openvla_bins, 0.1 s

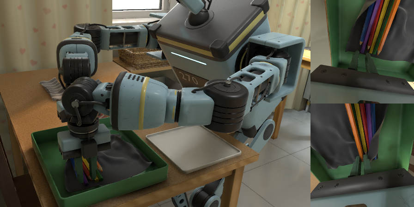R -220 103 909, -5 92 39, -85 17 -49, 9. L -167 175 753, -4 92 40, 88 -16 45, 20. Base. Camera 506, 5 -92 -40

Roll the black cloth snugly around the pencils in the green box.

127 129 128 128 128 128 17 128 128 128 128 128 128 45 128 128 128
